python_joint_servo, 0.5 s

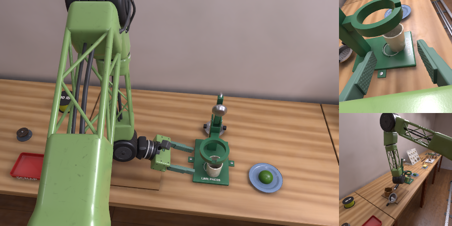R joints 7 63 130 -96 67 14, 611 -293 92, -10 -91 -41, -99 12 0, 76. Torso joints 816. Base. Camera 81 -168 953, 66 -6 -75, -10 -99 -1
arm.servo_j([0.128, 1.097, 2.263, -1.680, 1.164, 0.242])
arm.gripper.move(0.076)
torso.move(0.816)
base.move(0.000, 0.000, 0.000)

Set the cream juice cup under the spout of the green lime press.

arm.servo_j([0.172, 1.105, 2.254, -1.720, 1.176, 0.237])
